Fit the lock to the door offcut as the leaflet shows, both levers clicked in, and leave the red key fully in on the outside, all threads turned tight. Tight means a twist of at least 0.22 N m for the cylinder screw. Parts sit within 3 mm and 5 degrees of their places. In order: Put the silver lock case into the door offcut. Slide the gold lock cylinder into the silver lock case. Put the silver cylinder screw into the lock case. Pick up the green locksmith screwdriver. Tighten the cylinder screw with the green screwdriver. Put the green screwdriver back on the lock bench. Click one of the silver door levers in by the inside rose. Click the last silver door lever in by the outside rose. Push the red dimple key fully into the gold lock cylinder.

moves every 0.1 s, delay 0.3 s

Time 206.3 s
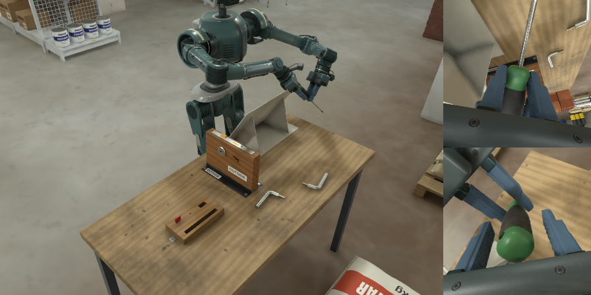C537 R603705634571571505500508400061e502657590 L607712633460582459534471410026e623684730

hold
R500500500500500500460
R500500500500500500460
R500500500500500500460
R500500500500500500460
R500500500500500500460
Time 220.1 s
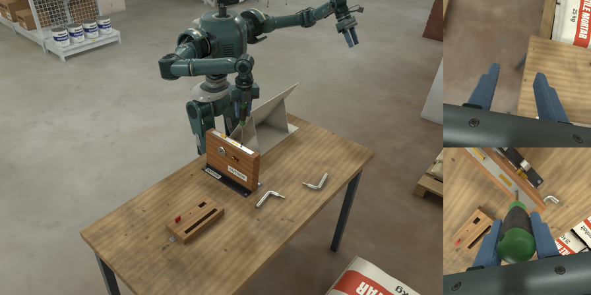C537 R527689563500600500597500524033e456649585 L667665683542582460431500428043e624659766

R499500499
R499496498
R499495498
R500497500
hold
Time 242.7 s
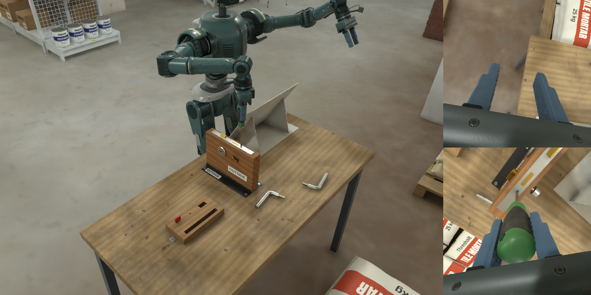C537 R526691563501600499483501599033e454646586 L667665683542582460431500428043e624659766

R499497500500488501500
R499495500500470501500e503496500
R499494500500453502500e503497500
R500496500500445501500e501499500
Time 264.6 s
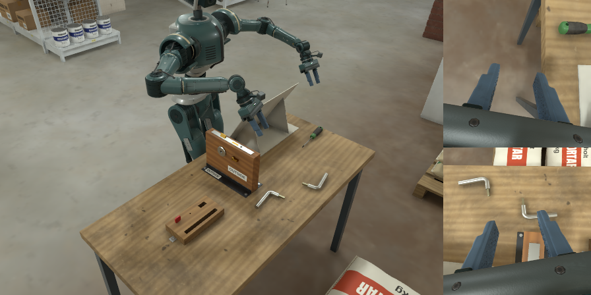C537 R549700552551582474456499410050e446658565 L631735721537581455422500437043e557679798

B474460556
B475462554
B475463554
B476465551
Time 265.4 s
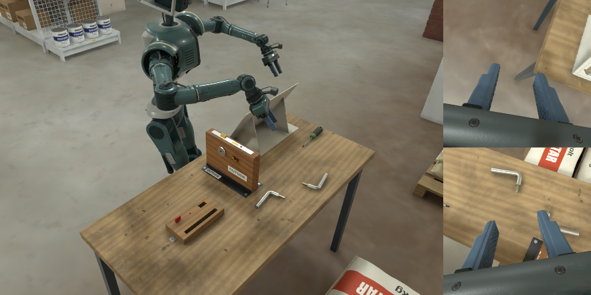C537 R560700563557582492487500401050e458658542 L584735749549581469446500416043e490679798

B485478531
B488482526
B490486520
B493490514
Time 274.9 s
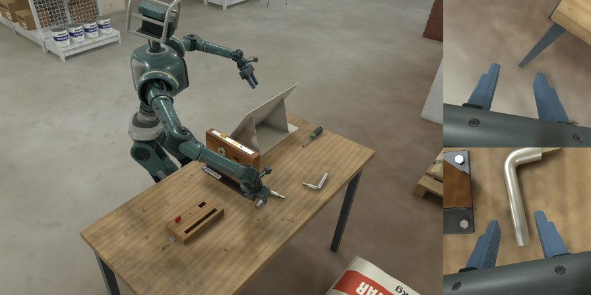C537 R547774530526589537582500443044e467698533 L558760757553582478461500408043e457703790

R504518506
R505520507
hold
hold
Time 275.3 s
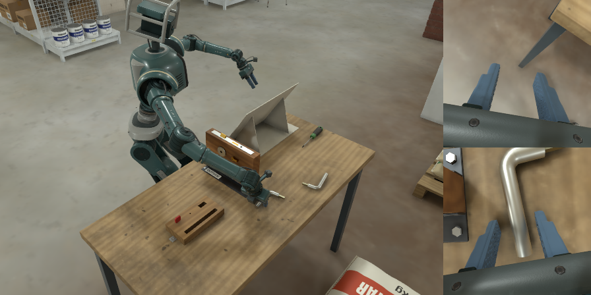C537 R548777531526589537582500442044e469700534 L558759757554581477461500408043e457703790

R499499499500500499500
R494480491500500500500
R493470487
R493473491499500498500
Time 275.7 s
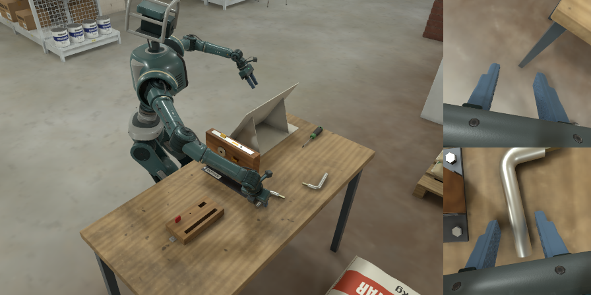C537 R547777531524590537582501443044e469700534 L558760757554581478461500408043e457704790

R496488496500500498500
R499497498
hold
hold
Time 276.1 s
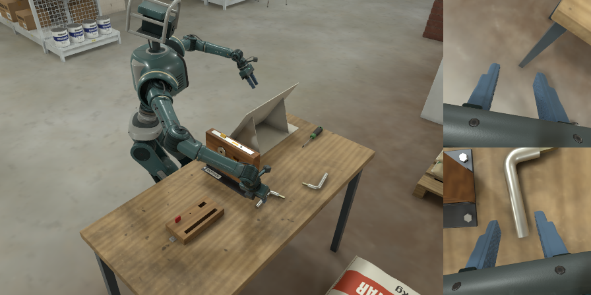C537 R545767527526589537582500443044e463695531 L558759757553581478461500408043e457703790

R503511504e505500503
R506521508
R508526510
R507526510
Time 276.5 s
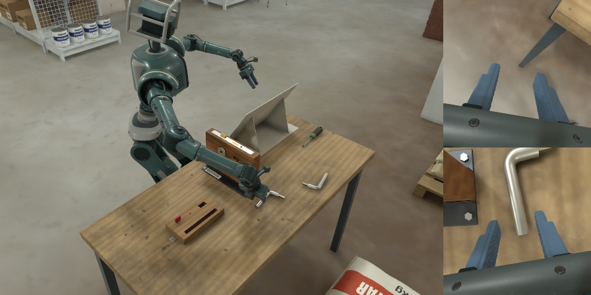C537 R545769527526589537582500443044e464695532 L558759757553581478461500408043e457703790

R505520508
R504515506
R505519507499499500500
R505521508
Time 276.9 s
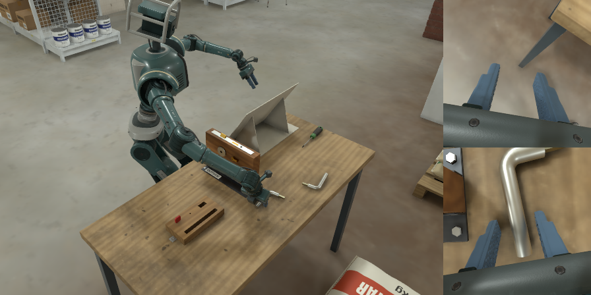C537 R548777530526589537582500442044e469699534 L558759757554581477461500408043e457703790

R505522508
hold
hold
R499500500500500499500
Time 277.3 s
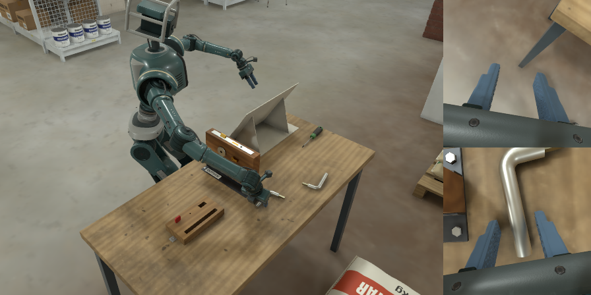C537 R548777531525590537582501443044e470700535 L558759757554581477461500408043e457703790

R494481492500500500500
R493470488
R493473491499500497500
R497487496500500498500
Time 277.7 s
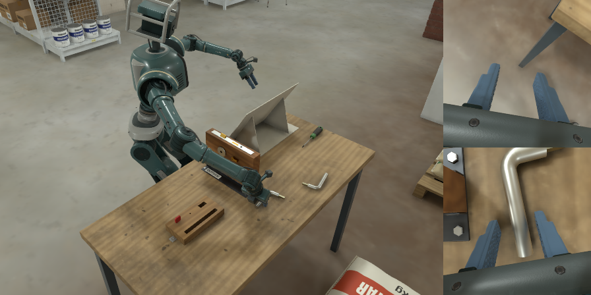C537 R547774530524590537582502443044e468698533 L559760757553582478461500408043e457703790

hold
hold
hold
R502511503
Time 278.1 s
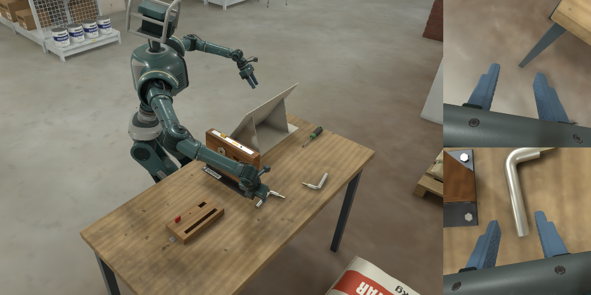C537 R545767527526589537582500443044e464695531 L558759757553581478461500408043e457703790

R505523507
R506528509
R506527510
R505522508499500500500
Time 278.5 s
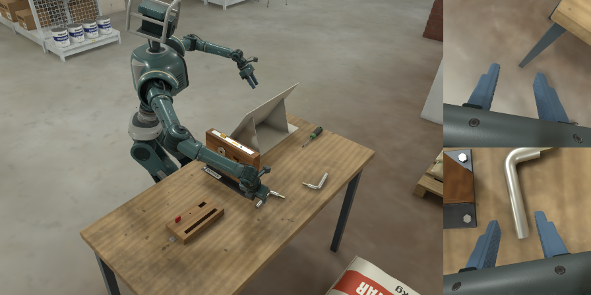C537 R546772528526589537582500443044e466697532 L558760757553581478461500408043e457703790

R505518507
R505522508
R506524509
hold
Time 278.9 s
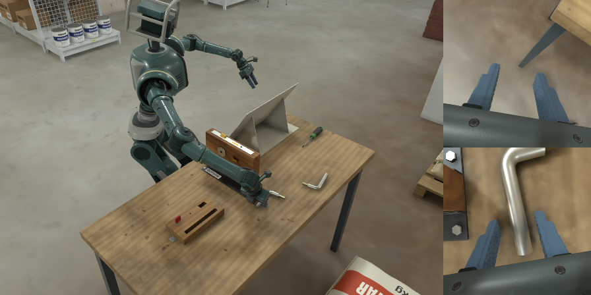C537 R547777530526589536582500442044e469700534 L558759757554581477461500408043e457703790

R506524509
hold
hold
R500502500500500499500
R495481492
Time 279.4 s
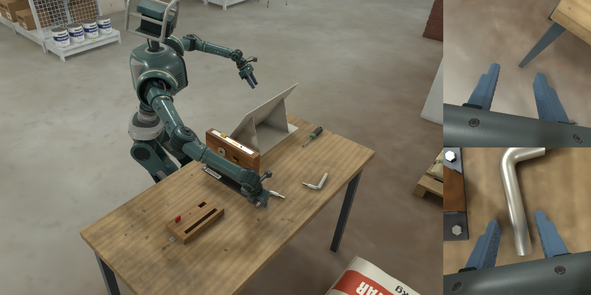C537 R547777530525590536582501442044e470700535 L558759758554581477461500408043e457703790

R494471489
R494473493500500498500
R497487497
R500497498
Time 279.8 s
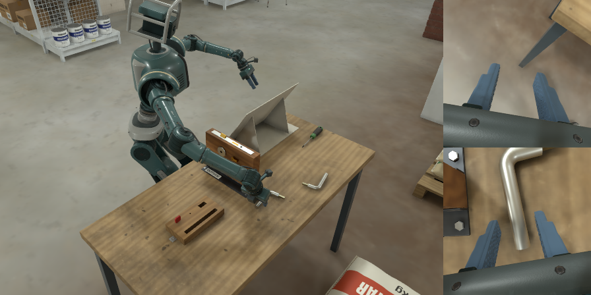C537 R546771528525590536582501443044e466696532 L558760757553582478461500408043e457703790

hold
hold
R506507508500501499500
R512515515
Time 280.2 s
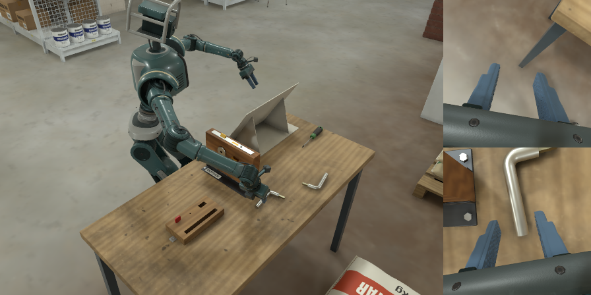C537 R545767527526590537582500443044e464695531 L558759757553581478461500408043e457703790

R512518515e512504506
R507516509500501500500
R504512505
R502509504
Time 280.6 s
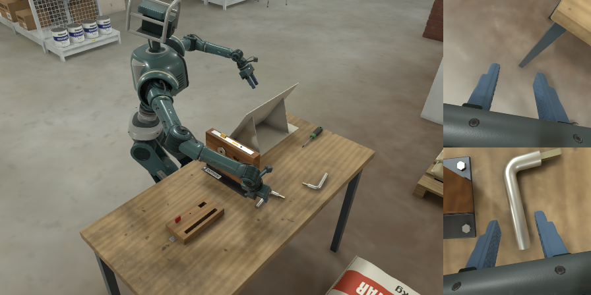C537 R549772532526589536582500442044e467697533 L558760757553582478461500408043e457703790

hold
hold
R500500500
hold
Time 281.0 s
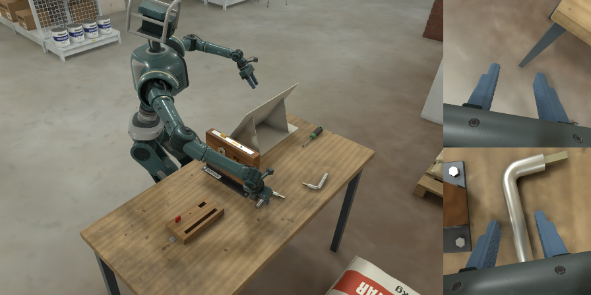C537 R550776533527589536581500441044e469698534 L558760757553582478461500408043e457703790

R500500500500500500460
R500500500500500500460
R500500500500500500460
hold
hold
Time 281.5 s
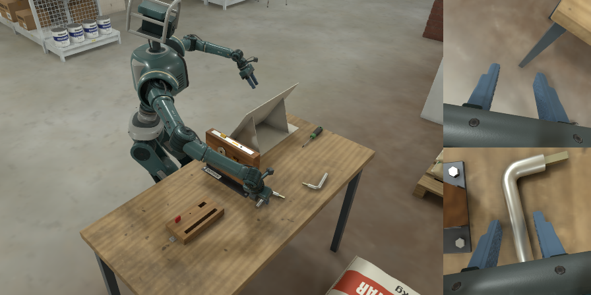C537 R550776533527589536581500441031e469698534 L558760757553581478461500408043e457703790

hold
R500498500
R501488499
R502474498500501499500
R505459493500503497500
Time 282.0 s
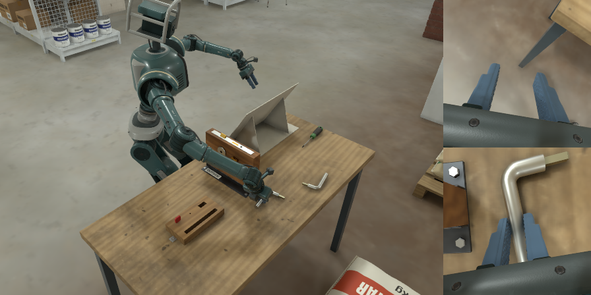C537 R550776533527589536581500441018e469698534 L558760757553581478461500408043e457703790

R507448488501506496500
R506441487501507495500
R503439490501506494500
R498438499501503494500
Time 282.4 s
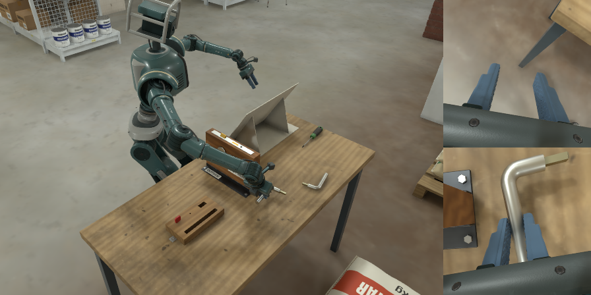C537 R551763531530589535579497439018e464693531 L558760757553582478461500408043e457703790

R493439509502501495500
R489443522502497496500
R487449533501494497500
R487457545500490498500
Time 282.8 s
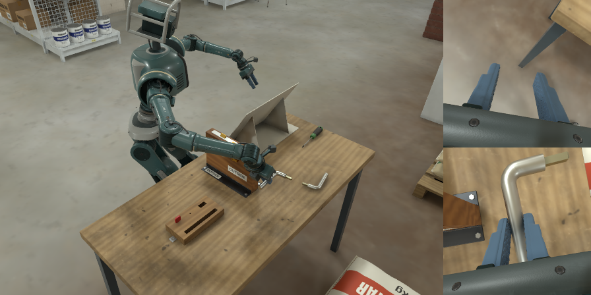C537 R551736529539586534574492433018e455687528 L558760757553581478461500408043e457703790

R488465553500488499500
R492473558500486500500
R495479561499485500500
R499483563499485500500e521494506
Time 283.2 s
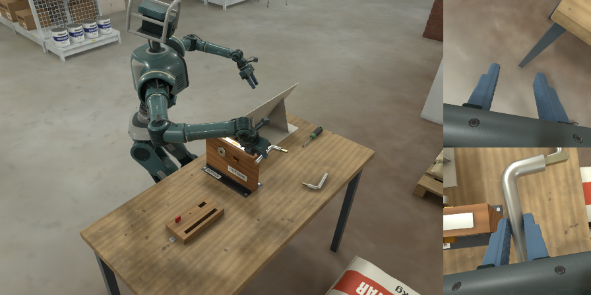C537 R545716544539584538580489442018e450685527 L558760757553581478461500408043e457703790

R502484562499485500500e527491508
R504483557499486499500
R505482549499489499500
R503483535500493499500
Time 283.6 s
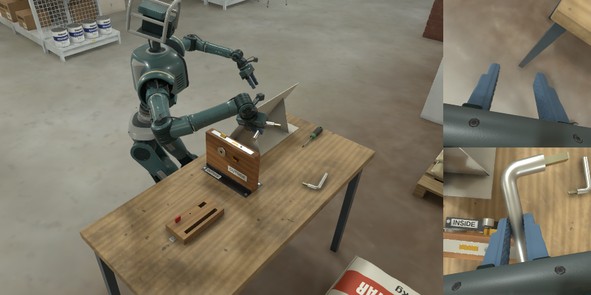C537 R544707570530585543591488460018e459682529 L558759757553581478461500408043e457703790

R501486520500496499500
R500492509
hold
hold
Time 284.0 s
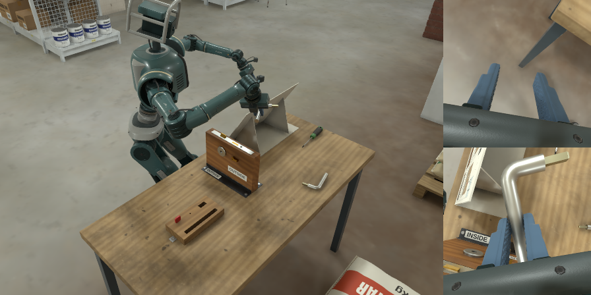C537 R545700588524586545596486474018e469679533 L558760757553582478461500408043e457703790

hold
R500498499 L500498500
R500492499e499492500 L500493500e500494500
R500484500e500484500 L500485500e500486500
R500477501e501479500 L500477500e499480500
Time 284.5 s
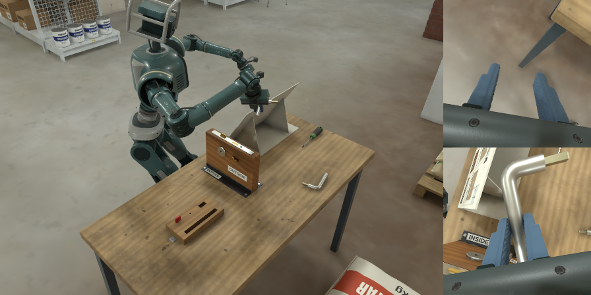C537 R545699590524586546596486475018e469679533 L558760757553582478461500408043e457703790

R500475500e501477500 L499475500e499477500
R500474500e500476500 L500474500e500476500
R500476500e500477500 L500477500e500477500
R500476500e500478500 L500477500e500477500
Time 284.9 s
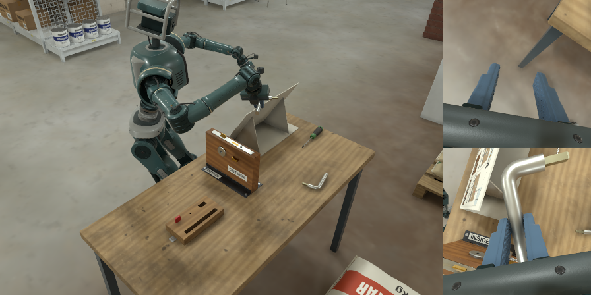C537 R545691590524586546596486475018e469671533 L558752757554581478461500408043e457695790

R500477500e499478500 L500478500e500477500
R499479500e499478500 L500479500e500479500
R499483500e499481499 L500483500e500481500
R500487500e498483499 L500488500e500483499
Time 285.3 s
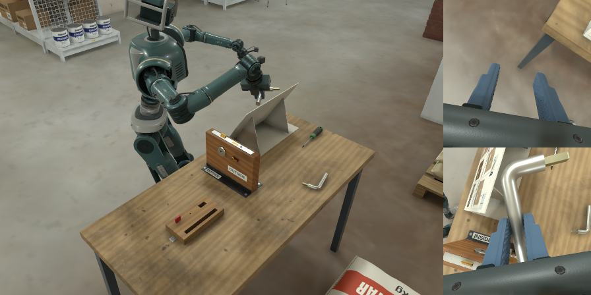C537 R545680590525585546596486475018e469661533 L558741757553581478461500408043e457685790

hold
hold
hold
hold
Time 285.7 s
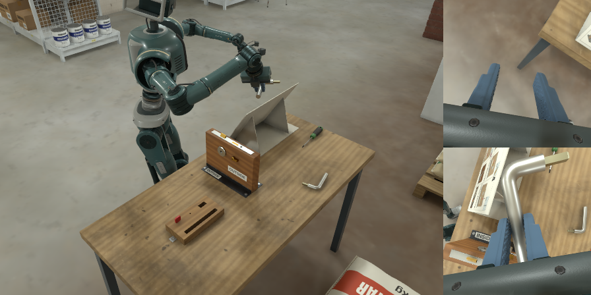C537 R545674590525586546596486475018e469654533 L558735757553582478461500408043e457679790

hold
R499502512500497499500 L498493490496501502504
R498506525501494498500 L496487478491502504500
R496511539501492497500 L494480465485504506500
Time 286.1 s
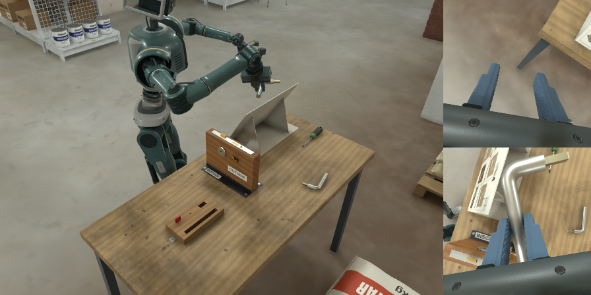C537 R545674590524586546596486475018e469654533 L558735757553582478461500408043e457679790

R495513548500491496500 L491474456480505508500
R494514554500490495500 L490469453477505510500
R494514555501489495500e522501513 L490468452475505511500
R494515556501488495500e525498517 L490467453474506511500
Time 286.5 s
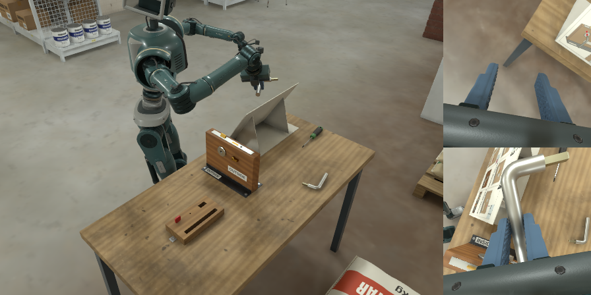C537 R544678602523585548597483484018e474655536 L556729746546580462458482411047e459679789

R494515556501489496500 L490467455474506510500
R495513552500490496500 L489467456474506510500
R495511545500491496500 L489466456474506511500
R496509532501493497500 L490465455474506511500
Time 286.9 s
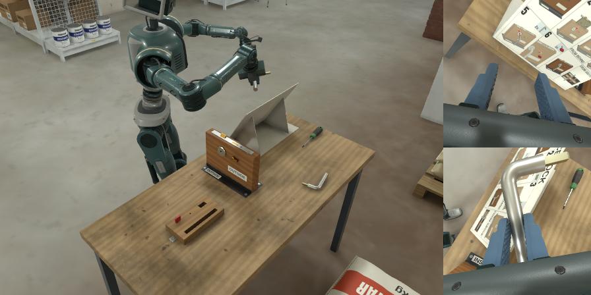C537 R542684626521583552597476500018e485655543 L552715726530566432457445428047e464682787

R497506522501495498500 L490464452474506511500
R499502510 L490464448476506510500
R500500503 L491466446479505508500e517514483
L493473447484503506500
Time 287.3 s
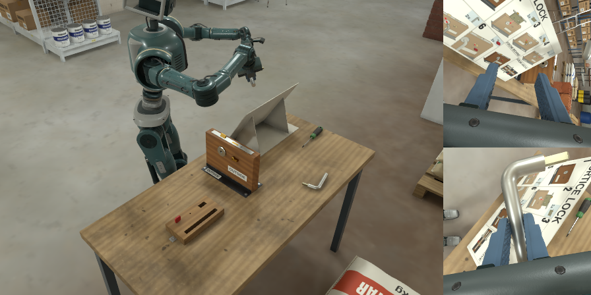C537 R540689643518582554595471511018e493657550 L547700706514538409463416459047e469688782

L495481451490502504500
L498490462495501502500
L500496474
L500500488
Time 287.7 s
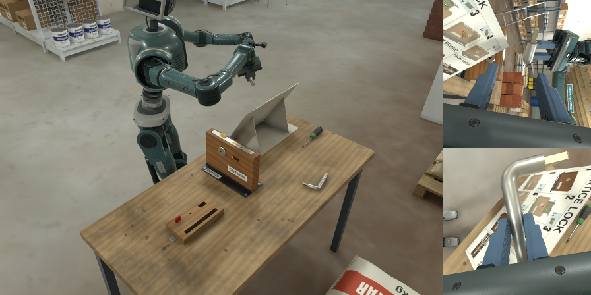C537 R540689645518582554595471512018e494657550 L543687683505513401472405486047e477694774

L500501497500500500500
hold
L500500500
L500500498
